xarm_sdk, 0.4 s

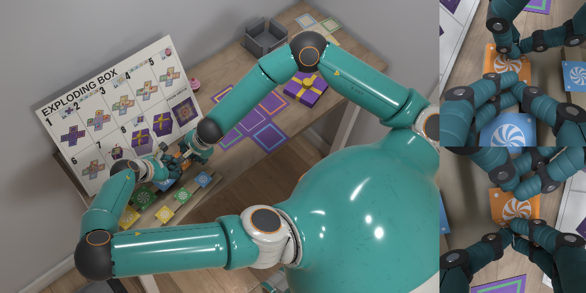R 475 177 822, 36 9 -93, 90 24 37, 0, tips 0 -7 145, 12 6 146, -12 6 146. L 468 235 822, 18 -65 -74, -97 -25 -1, 0, tips 0 6 145, 12 -3 146, -12 -1 145. Base. Camera -162 503 2021, 43 -29 -85, -56 -83 0
right.set_servo_cartesian([475.0, 177.2, 821.9, 158.3, 0.6, 104.8])
right.set_gripper_position(0)
right.move_thumb(0.0, -6.9, 144.8)
right.move_index(11.5, 5.5, 146.0)
right.move_middle(-11.5, 5.7, 146.1)
left.set_servo_cartesian([467.6, 235.4, 822.4, -179.3, -42.6, -76.1])
left.set_gripper_position(0)
left.move_thumb(0.0, 6.5, 144.8)
left.move_index(11.5, -2.5, 146.2)
left.move_middle(-11.5, -1.3, 144.5)
base.move(0.0, 0.0, 0.0)

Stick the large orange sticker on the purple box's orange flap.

right.set_servo_cartesian([475.1, 177.2, 827.8, 158.1, 0.5, 104.8])
right.move_thumb(0.0, 10.4, 135.4)
right.move_index(11.5, -6.9, 139.2)
right.move_middle(-11.5, -7.1, 139.6)
left.set_servo_cartesian([464.6, 236.1, 812.2, -179.9, -42.2, -75.8])
left.move_thumb(0.0, 3.3, 143.8)
left.move_index(11.5, -1.6, 145.4)
left.move_middle(-11.5, -2.1, 145.8)
base.move(-0.1, 0.0, 0.0)
